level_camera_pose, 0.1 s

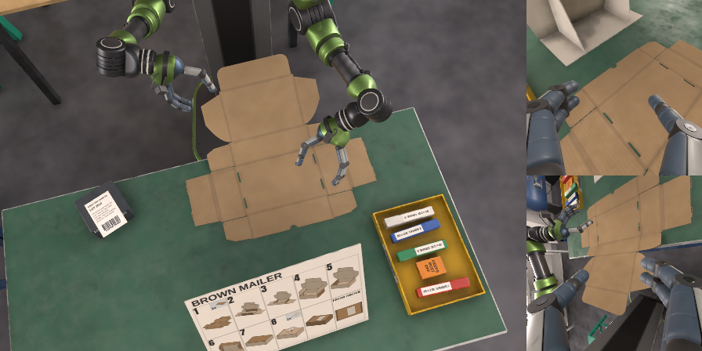R -219 1147 677, 60 77 -23, -80 56 -22, 72, tips 0 -45 146, 12 44 147, -12 44 147. L 96 1299 524, -36 64 -68, -85 8 52, 99, tips 0 58 146, 12 -57 147, -12 -57 147. Base. Camera 2210, -4 93 37, 100 4 0
R445787419560577477420556478072t500500500i500500500m500500500 L524825381464564432415508552099t500500500i500500500m500500500 B500500500

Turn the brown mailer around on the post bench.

R445787419560577477420556478073t500499500 B514542452
